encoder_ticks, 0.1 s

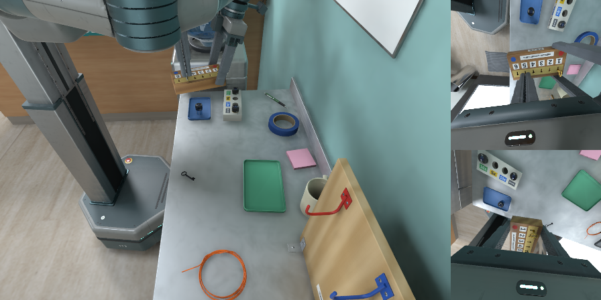R joints 90 26 -92 98 -78 99 50, 544 -122 249, -27 -11 -96, 37 -93 0, 80. L joints 122 -6 -120 109 -77 40 -141, 467 -172 279, 11 -24 -97, 92 39 1, 3. Torso joints 853. Camera 632 -808 649, -6 68 -73, 100 8 -1
3068,2347,998,3160,1158,3169,2618,80,3433,1980,685,3288,1171,2499,443,3,853

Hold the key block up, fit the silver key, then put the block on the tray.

3068,2346,998,3157,1161,3172,2617,69,3433,1980,684,3290,1168,2496,447,0,853
